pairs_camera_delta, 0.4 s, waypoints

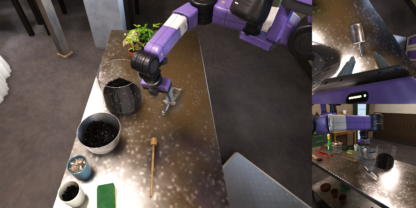R 33 -31 927, 27 41 87, 91 21 -37, 66. Camera 837, -1 -65 -76

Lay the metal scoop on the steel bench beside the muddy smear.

position x=+0 y=-1 z=-2 rotation rx=-0.7 ry=+0.0 rz=-0.4
